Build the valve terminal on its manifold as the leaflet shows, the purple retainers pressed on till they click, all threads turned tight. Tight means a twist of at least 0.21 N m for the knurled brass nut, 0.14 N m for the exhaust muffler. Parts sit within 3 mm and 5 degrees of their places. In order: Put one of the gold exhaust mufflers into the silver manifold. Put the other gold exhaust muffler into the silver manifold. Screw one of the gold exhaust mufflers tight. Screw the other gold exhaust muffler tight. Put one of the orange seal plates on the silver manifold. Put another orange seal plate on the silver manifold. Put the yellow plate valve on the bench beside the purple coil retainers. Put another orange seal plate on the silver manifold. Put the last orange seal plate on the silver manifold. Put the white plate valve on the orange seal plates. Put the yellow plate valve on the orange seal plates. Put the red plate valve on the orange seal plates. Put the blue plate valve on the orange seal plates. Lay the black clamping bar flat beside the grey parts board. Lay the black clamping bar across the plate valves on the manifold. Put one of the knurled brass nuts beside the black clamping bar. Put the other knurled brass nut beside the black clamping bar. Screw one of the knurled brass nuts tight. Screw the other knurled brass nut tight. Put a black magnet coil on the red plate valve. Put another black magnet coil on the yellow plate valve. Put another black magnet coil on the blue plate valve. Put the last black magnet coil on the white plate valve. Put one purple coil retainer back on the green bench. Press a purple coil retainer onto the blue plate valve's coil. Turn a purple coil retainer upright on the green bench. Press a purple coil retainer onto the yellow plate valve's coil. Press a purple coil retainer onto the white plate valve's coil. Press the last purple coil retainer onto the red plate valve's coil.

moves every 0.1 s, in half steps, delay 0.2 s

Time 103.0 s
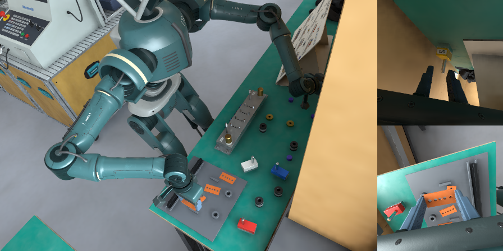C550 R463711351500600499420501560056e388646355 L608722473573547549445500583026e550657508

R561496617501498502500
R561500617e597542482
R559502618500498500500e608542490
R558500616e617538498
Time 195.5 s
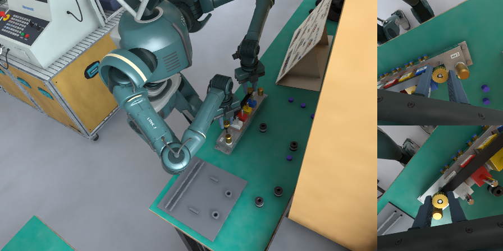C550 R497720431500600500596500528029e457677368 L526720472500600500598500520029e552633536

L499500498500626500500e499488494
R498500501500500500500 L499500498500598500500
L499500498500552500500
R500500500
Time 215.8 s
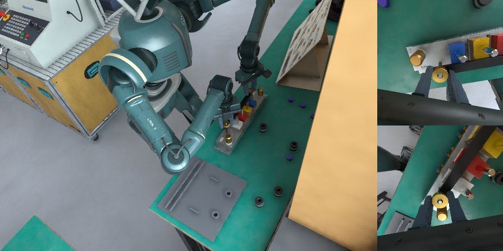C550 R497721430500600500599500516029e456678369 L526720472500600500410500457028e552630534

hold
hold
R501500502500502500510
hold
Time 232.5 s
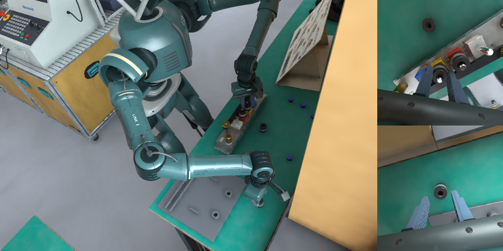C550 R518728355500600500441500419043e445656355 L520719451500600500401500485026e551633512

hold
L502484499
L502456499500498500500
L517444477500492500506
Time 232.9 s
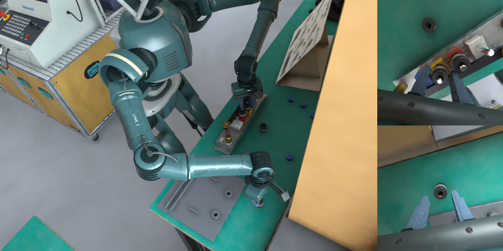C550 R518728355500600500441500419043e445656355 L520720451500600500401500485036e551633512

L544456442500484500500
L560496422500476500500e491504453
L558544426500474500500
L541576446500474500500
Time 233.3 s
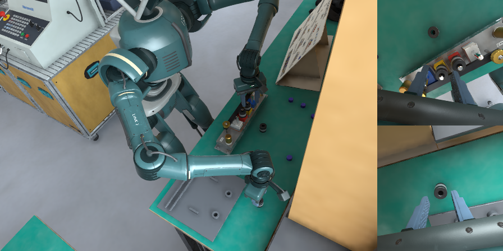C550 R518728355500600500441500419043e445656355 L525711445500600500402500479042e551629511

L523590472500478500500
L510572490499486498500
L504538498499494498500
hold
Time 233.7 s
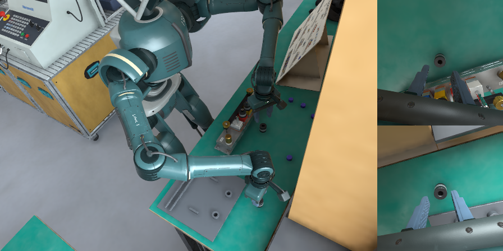C550 R518728355500600500441500419043e445656355 L534723434499600500408500462042e549638501

L500500500
hold
L500508500
L498520501
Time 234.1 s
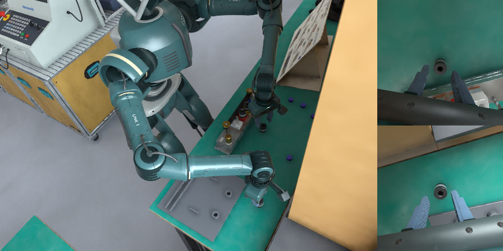C550 R518728355500600500441500419043e445656355 L534728433500600500409500459042e549640500

L498530501
L498532501
L500528500
L500520500
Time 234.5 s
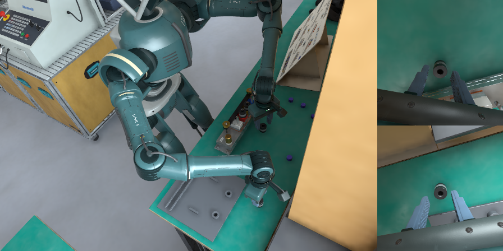C550 R518728355500600500441500419043e445656355 L534733434500600500409500459042e549642499

L500512500500500500476
hold
L500500500
hold
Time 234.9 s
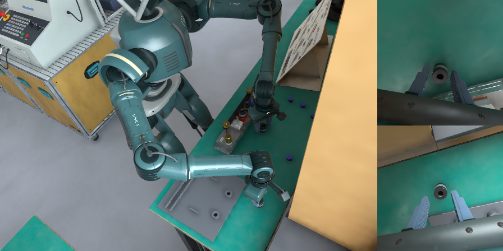C550 R518728355500600500441500419043e445656355 L534736434500600500409500459036e548645499

hold
hold
L500484500500502500500
L500458500500504500500
L499430503500508500500
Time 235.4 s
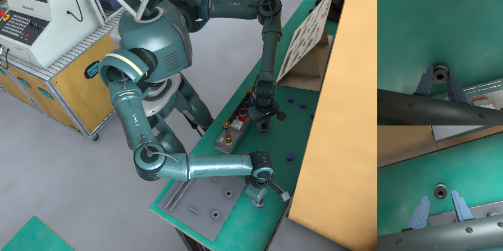C550 R518728355500600500441500419043e445656355 L534736434500600500409500459027e548645499

L496406509500512500500e505440522
L493394522500516500500e506432536
L489392538500518500500e504432546
L481414562501520502500
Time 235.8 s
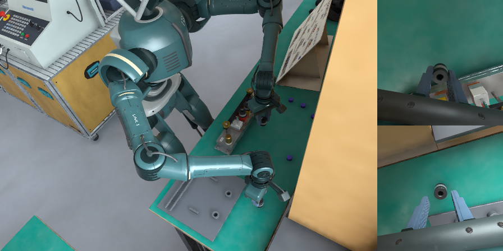C550 R518728355500600500441500419043e445656355 L534723434500600500407500464027e549637502

L474448587503520501500
L472482595503516501500
L475502588501514502500
L482508564501510502500
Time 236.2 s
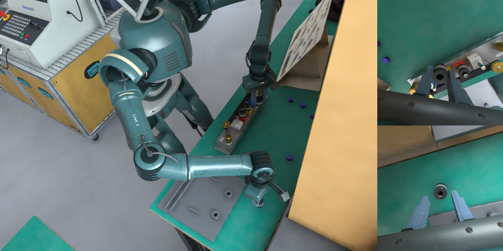C550 R518728355500600500441500419043e445656355 L530706446500600499403500478027e551626515

L490508533
hold
hold
hold
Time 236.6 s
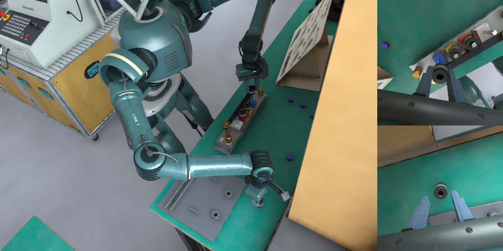C550 R518728355500600500441500419043e445656355 L526706460500600500401500485027e551625526

R500512500 L502510499
R499526498 L502520499
R499534498 L502522499
R499532498 L502518499
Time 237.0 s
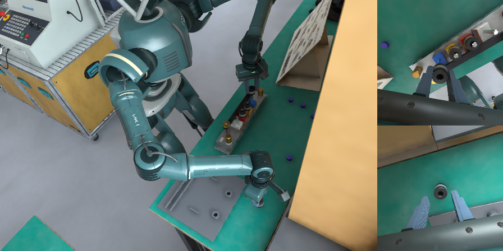C550 R518729355500600500441500419043e445656355 L526707460500600500401500485027e551626526

R500524500 L500520500
R500516500500500500476 L500526500
L500528500
L500528500e501510488
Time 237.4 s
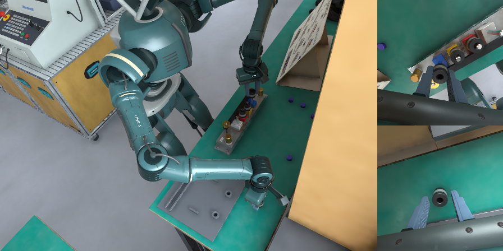C550 R518735355500600500441500419043e446659356 L527711460500600500401500485027e552628525

R500500500 L500526500
L500524500
L500518500
L500512500
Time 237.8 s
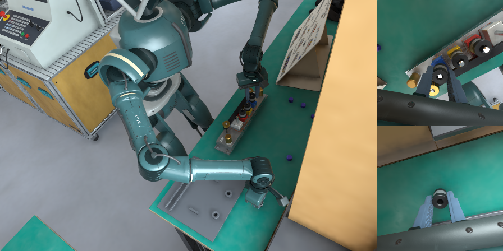C550 R518736355500600500441500419027e446660356 L527717460500600500401500485027e552631523

hold
hold
R500472500500496500500
R499440503500490500500
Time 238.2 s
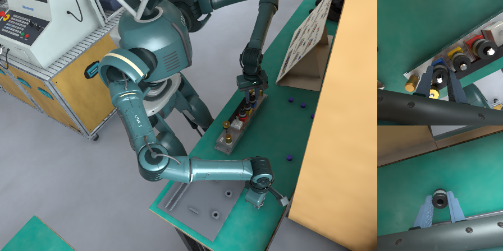C550 R518736355500600500441500419027e446660356 L527720460500600500401500485027e553632523

R499406507499480498500
R498390517500472500500e486448487 L500502500500500500510
R496386534500466500500e490446490
R494396556501464502500
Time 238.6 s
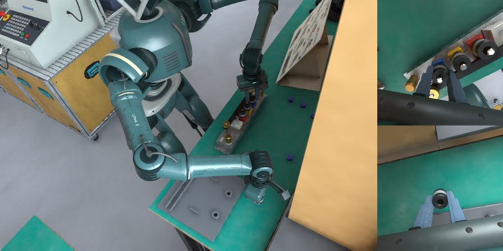C550 R517726356500600500447500415027e444655354 L527720460500600500401500485027e553632523

R492424582501462502500
R489456606499462503500 L500496500
R488482620498460501500 L502470499500496500500
R487494623500460500500 L510442501500490500500
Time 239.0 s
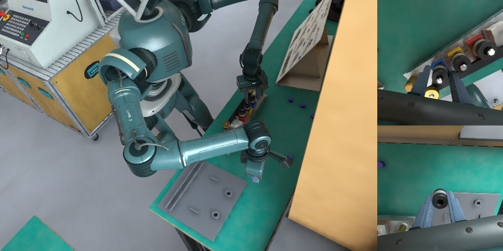C550 R516705366500600500470500405027e442646353 L527720460500600500401500485037e553632523

R487500623503462501500 L547436511500474500500
R487500623501462502500 L589448522500458500500
R488500625500462500500 L619470527500446500500
R488502625500462500500e560498531 L627490529500440500500e495500546
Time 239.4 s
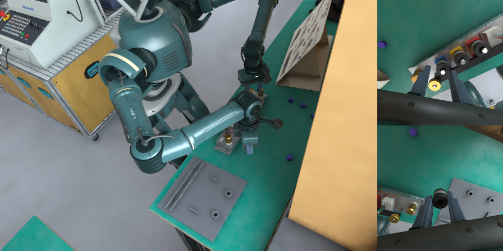C550 R514702391500600500498500400027e448645355 L530711460500600500403500476037e552628527

R487504623501464502500e566498539 L627508529500438500500e497508529
R487506619501466502500 L622522528499442498500e501516518
R489516601502472499500 L594546522500450500500
R491524580502478499500 L562560514500462500500
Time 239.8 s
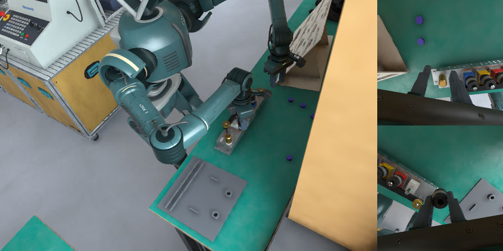C550 R511703417500600499525499403027e461645362 L556708466500600500421500439037e551628537

R494520544502488499500 L528546505501478497500
R498508517500494500500
L500502500
hold
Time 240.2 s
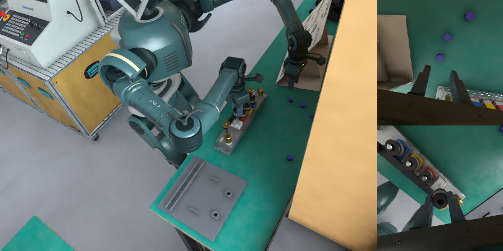C550 R509706434500600500540500408027e471648369 L570717469499600500441500419037e552634537

L500504500
L499524498
L499546498
L500558500
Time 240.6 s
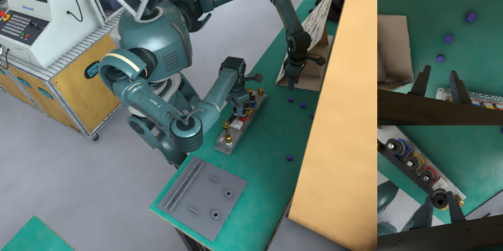C550 R509706434500600500541500409027e471648370 L570718469500600500441500419037e552634537

R502502499 L500558500
R500510500 L500558500
R498518501 L500556500
R498520501 L502544499
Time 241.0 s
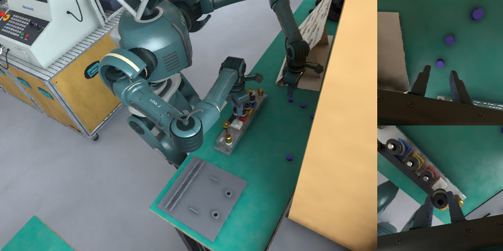C550 R509706434500600500541500409027e471648369 L570728469500600500441500419037e553639534

R500518500 L500528500
R500520500 L500516500e501502493
R500526500 L500512500500500500474
R500530500
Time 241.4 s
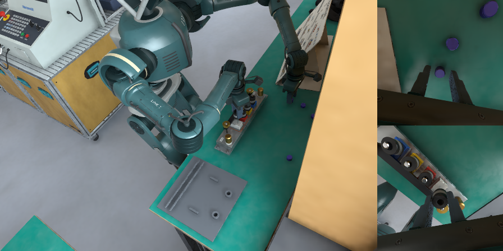C550 R509710434500600500541500409027e471650370 L570737469500600500441500419037e553644532

R500528500
R500526500
R502524499 L500500500
R500518500
